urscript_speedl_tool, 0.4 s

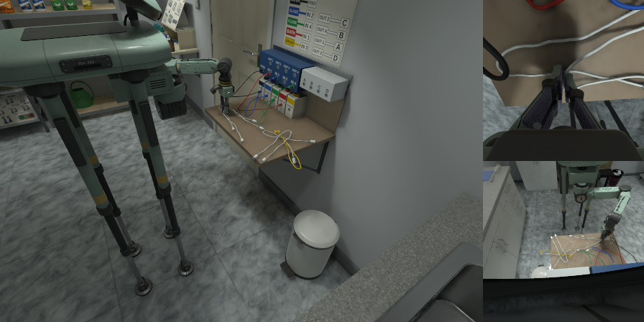R -73 659 1268, 0 100 1, 44 0 -90, 2. Base. Camera 1495, 2 63 78, 100 -2 0

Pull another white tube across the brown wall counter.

speedl(in_tool([0.000, -0.008, 0.009, 0.00, 0.00, 0.00]), a=5)
rq_move(255)
set_base([0.000, 0.000, 0.000])
